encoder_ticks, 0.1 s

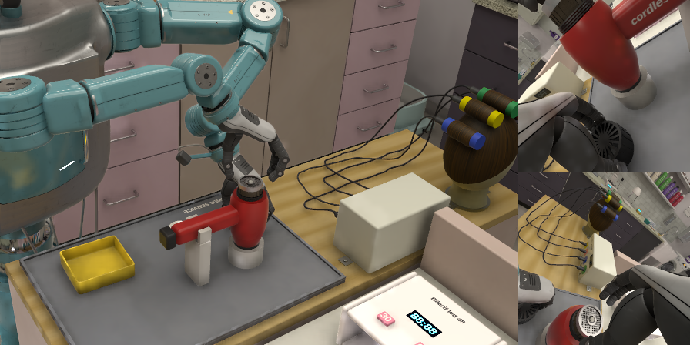R joints 110 -10 -89 67 -100 60 -148, 523 196 212, 0 0 -100, 64 77 -1, 61, tips 15 9 125, 21 85 125, 4 85 125. L joints 106 61 -123 133 31 -73 105, 452 266 33, 0 0 -100, -96 -26 0, 49, tips 15 -14 124, 21 -78 125, 4 -77 125. Torso joints 229. Base. Camera 1184 -571 855, -54 65 -54, 74 67 7
3299,1930,1034,2805,908,2736,361,61,15,9,125,21,85,125,4,85,125,3254,2741,643,3567,2405,1220,3242,49,15,-14,124,21,-78,125,4,-77,125,229,0,0,2048

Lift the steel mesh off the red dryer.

3282,1931,1019,2811,890,2717,372,61,15,9,125,21,84,125,4,86,125,3249,2739,643,3562,2400,1222,3247,34,18,-54,112,20,-51,118,4,-62,121,229,0,0,2048
